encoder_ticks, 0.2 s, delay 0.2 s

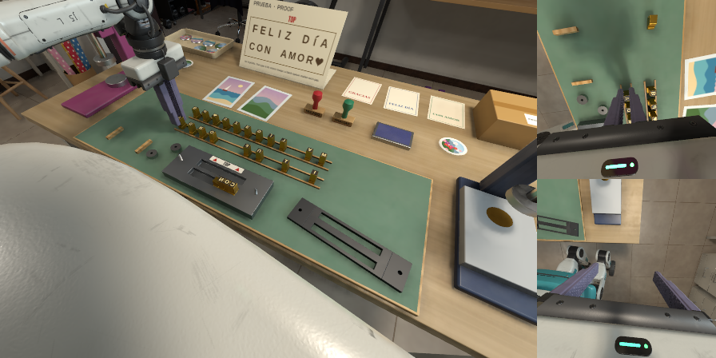R joints 169 70 -125 118 -49 115 -131, 270 -336 1039, 0 0 -100, 0 -100 0, 128. L joints 111 86 -108 95 -88 93 -74, 389 522 806, 0 0 -100, 99 12 0, 13. Torso joints 218. Base. Head 35 53. Camera 131 43 1179, 49 35 -80, 58 -82 0
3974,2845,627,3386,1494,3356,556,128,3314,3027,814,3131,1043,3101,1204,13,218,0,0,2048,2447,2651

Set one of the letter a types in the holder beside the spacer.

3975,2846,627,3386,1494,3356,556,128,3349,3029,866,3171,1060,3186,1246,8,218,0,0,2048,2447,2650
